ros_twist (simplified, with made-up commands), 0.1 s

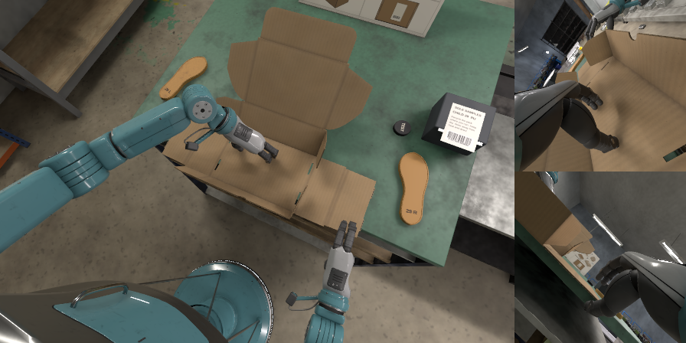R 441 -259 16, 79 3 -61, 61 13 78, 47, tips 15 16 124, 21 78 125, 4 78 125. L 541 32 17, 9 -1 -100, -8 100 -2, 69, tips 14 -4 124, 21 -88 125, 4 -89 125. Base. Camera 309 -160 707, 26 22 -94, 45 -89 -8

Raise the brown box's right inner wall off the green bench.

right_twist: {linear: {x: 0.124, y: 0.001, z: 0.016}, angular: {x: 0.00, y: 0.00, z: 0.00}}
right_gripper: {position: 0.047}
right_thumb: {thumb_x: 0.000, thumb_y: 0.000, thumb_z: 0.000}
right_index: {index_x: 0.000, index_y: 0.000, index_z: 0.000}
right_middle: {middle_x: 0.000, middle_y: 0.000, middle_z: 0.000}
left_twist: {linear: {x: 0.000, y: 0.000, z: 0.000}, angular: {x: 0.00, y: 0.00, z: 0.00}}
left_gripper: {position: 0.068}
left_thumb: {thumb_x: 0.000, thumb_y: 0.000, thumb_z: 0.000}
left_index: {index_x: 0.000, index_y: 0.000, index_z: 0.000}
left_middle: {middle_x: 0.000, middle_y: 0.000, middle_z: 0.000}
cmd_vel: {linear: {x: 0.000, y: 0.000}, angular: {z: 0.00}}
